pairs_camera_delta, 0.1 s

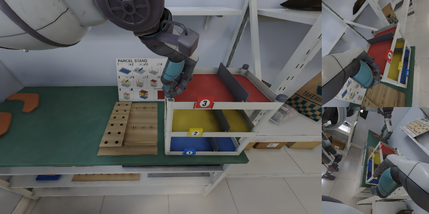R 523 11 274, 0 74 67, -95 -22 24, 33, tips 21 31 153, 29 85 155, 6 85 154. L 36 -54 368, -12 64 76, -71 48 -52, 12, tips 23 -39 153, 35 -72 155, 9 -72 154. Base. Head -1 42. Camera 594, 0 -74 -67

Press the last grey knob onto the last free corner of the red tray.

R: position x=+0 y=+0 z=+0 index index_x=+0 index_y=+0 index_z=-1 | L: position x=-1 y=+6 z=+10 rotation rx=-0.5 ry=+0.3 rz=-0.4 grip=-12 thumb thumb_x=+4 thumb_y=-23 thumb_z=-8 index index_x=-4 index_y=+15 index_z=-6 middle middle_x=-1 middle_y=+10 middle_z=-5 | base forward=+0 left=+0 turn_left=+0.0 | head pan=+0.1 tilt=+0.0
